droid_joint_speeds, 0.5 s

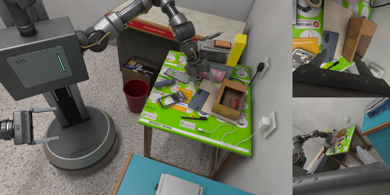R joints 52 31 -32 134 -57 -5 -60, 427 -6 235, 14 97 -18, 84 -22 -50, 94. L joints 15 117 -41 109 -34 -8 45, 396 715 117, 48 31 -82, 69 44 57, 86. Torso joints 519. Camera 905 121 818, -58 29 -76, 44 90 1

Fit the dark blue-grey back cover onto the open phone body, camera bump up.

[0.00, 0.00, 0.00, 0.00, 0.00, 0.00, -0.01, 0.15, -0.35, -0.09, 0.36, -0.24, -0.22, 0.26, -0.02, 0.24, 0.002]
